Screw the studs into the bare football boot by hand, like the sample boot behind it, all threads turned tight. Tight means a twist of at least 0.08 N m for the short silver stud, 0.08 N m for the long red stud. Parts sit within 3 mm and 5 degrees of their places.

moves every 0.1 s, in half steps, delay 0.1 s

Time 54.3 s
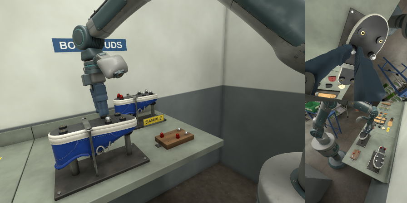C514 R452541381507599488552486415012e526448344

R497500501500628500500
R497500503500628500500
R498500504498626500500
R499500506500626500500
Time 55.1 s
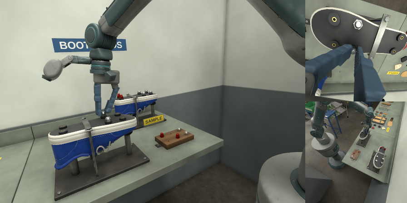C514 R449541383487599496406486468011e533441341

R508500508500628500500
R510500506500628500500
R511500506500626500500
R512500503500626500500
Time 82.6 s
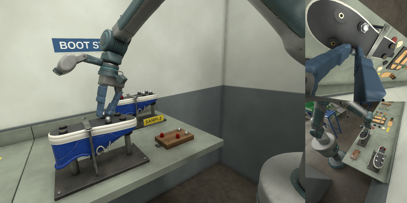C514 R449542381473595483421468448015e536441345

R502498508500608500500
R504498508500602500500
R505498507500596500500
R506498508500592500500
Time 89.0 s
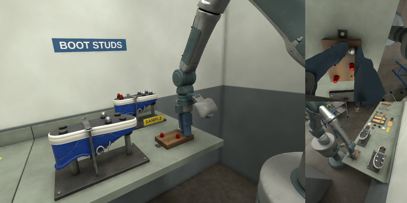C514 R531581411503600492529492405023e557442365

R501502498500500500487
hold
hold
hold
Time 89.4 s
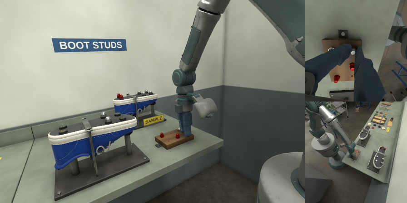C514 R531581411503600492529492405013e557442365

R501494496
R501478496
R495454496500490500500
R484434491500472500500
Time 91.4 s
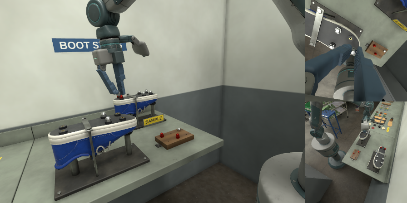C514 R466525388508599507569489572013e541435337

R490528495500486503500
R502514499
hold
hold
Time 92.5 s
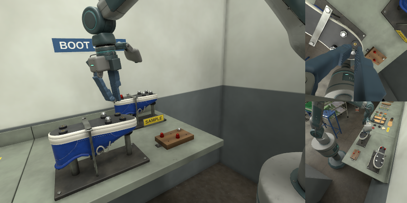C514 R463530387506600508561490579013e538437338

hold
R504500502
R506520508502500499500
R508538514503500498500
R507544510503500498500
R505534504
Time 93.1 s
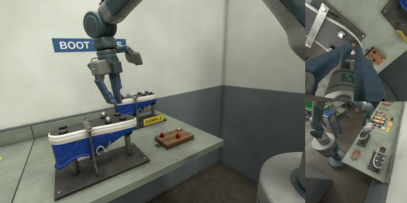C514 R464534389507599509561489579012e537438339

R504522499
R503514500
R503512500
R503510500
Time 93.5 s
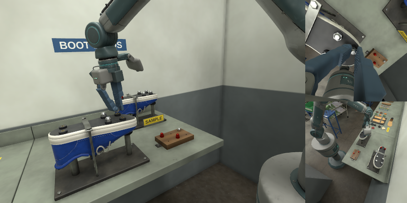C514 R464540390507599510561488579012e535439340

hold
hold
R505502496502550496500
R508500494505598494500
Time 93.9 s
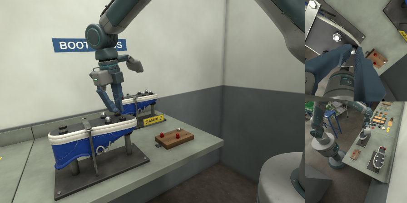C514 R464541390507599510561488578012e535439340

R507500490505624493500
R507500490502628497500
R504500491500628500500
R502500490500628500500
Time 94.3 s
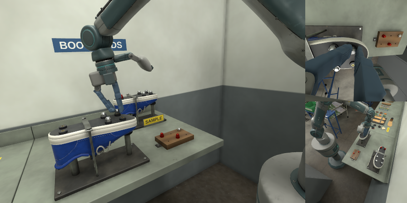C514 R465541388516599503598484514012e531443342

R500500492500628500500
R498500492500628500500
R497502495498626501500
R496502496499626501500
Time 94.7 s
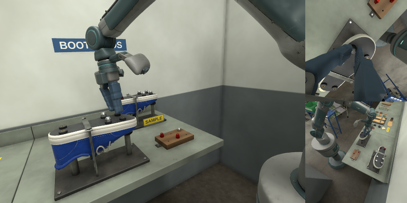C514 R464541386512599491572485432012e531444345

R497502498500626500500
R496502500500628500500
R496502501500628500500
R496500504500628500500
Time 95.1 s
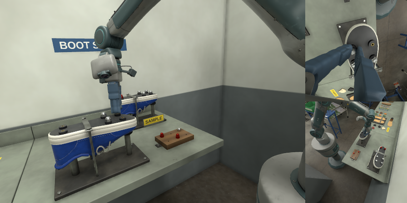C514 R462541386499599486493486401012e535441345

R497500505500626500500
R499500507500626500500
R501500507500626500500
R504500508502628501500
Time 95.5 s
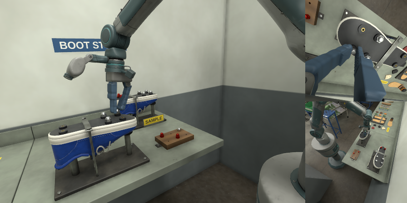C514 R460541387488599492419486444012e539438343

R505500509502626501500
R507500507500622500500
R508500506500620500500
R510500506500620500500
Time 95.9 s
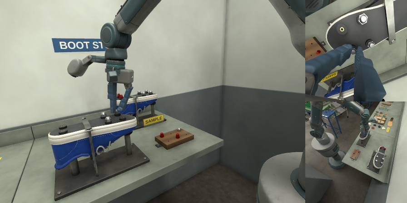C514 R460541389486599505405485527012e541436339

R511500504501622502500
R512500503500626500500
R513500500500628500500
R513500500501624498500
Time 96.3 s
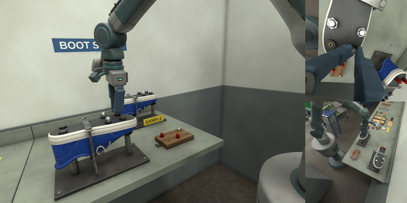C514 R462541390494599514459484590012e539436337

R511500498500586500500
R506500498500540500500
hold
hold
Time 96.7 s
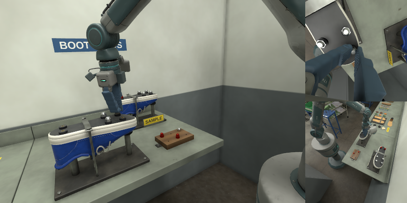C514 R463541390503599516518484597012e537438338

R504500499500498500509
hold
hold
hold
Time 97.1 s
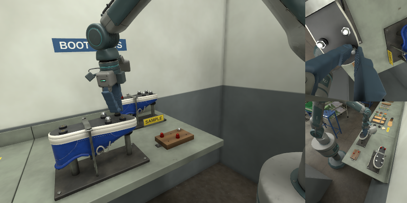C514 R463541390503599516518484597016e537438338

hold
R500492500502484500500
R498488502502464500500
R494486503504430500500
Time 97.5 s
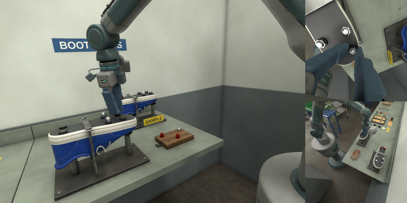C514 R463541390503599516514484598021e537438338

R494488500504398502500
R492490497506382503500
R493492496505382504500
R494496494504386505500
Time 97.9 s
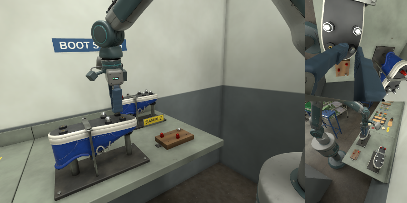C514 R461539390492598517453481586021e541435336

R495498493502390507500
R497498490502390506500
R499498489501390506500
R501498487500390508500
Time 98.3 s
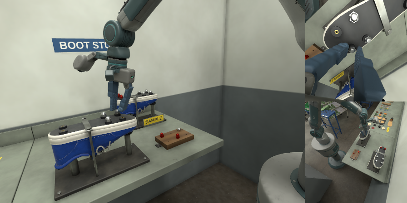C514 R460539389479597507406477527021e544433338

R505498488496388508500
R506498489495382505500
R509498488494378504500
R511498490494376506500
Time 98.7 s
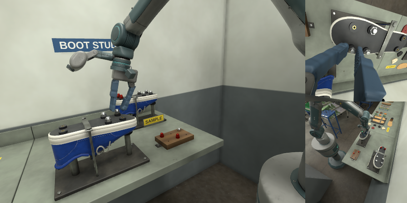C514 R460539386477596487416473452021e543436343

R514498492493374504500
R515498493494374501500
R515500495496374499500
R516498498498374498500
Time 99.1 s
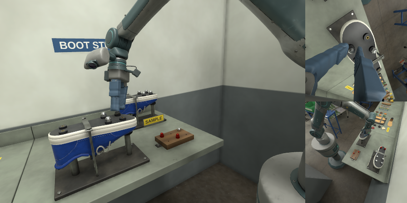C514 R462539385495595469484469406021e535444350

R516498502500374498500
R515498505501374498500
R512498508500374500500
R510498510500374500500
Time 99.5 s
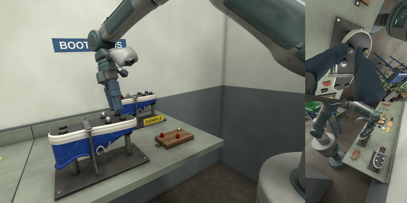C514 R465539386522595476563468429021e526450350

R507500512502374499500
R505504513502378499500
R501506510502402500500
R499510506502432500500
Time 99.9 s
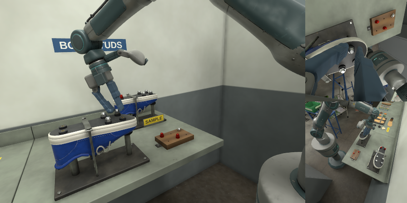C514 R466540388533594501594467504021e524449344

R501508504502466501500
R501502503502488501500
hold
hold
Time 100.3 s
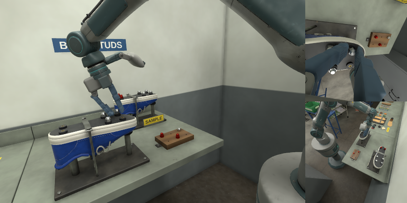C514 R465541389531594512588467533021e525447341

R503498497500500500489
hold
hold
hold
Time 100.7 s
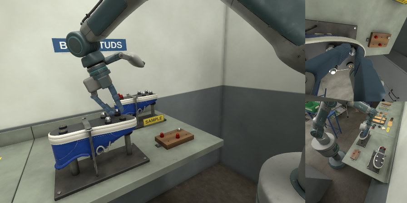C514 R465541389531594512588467533015e524447341

R504496500499506502500
R506496496499546502494
R503496493499592502500
R503496490500620500500
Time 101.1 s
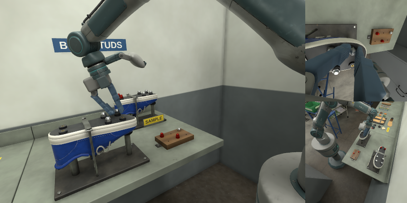C514 R465541388532595506593467515015e524448342

R501496490500626500500
R499498490500628500500
R497498492500628500500
R496498493500628500500
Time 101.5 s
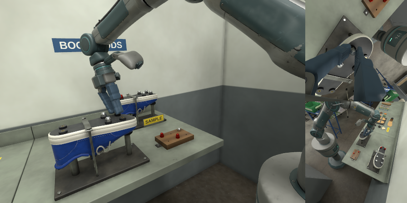C514 R464542386524595479571468437015e524452349

R496498496500626500500
R494496498500626500500
R494496500500628500500
R495496503500628500500
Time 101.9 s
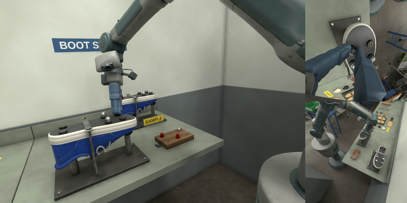C514 R462542385499595468496468405015e532447352

R496496504500628498500
R498496507499628498500
R498496508500626500500
R500496508500620500500
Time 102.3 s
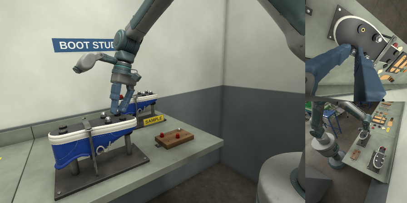C514 R460542386474595482423468444015e542438346

R502496508500612500500
R503496508500604500500
R505496507500596500500
R506496506500592500500
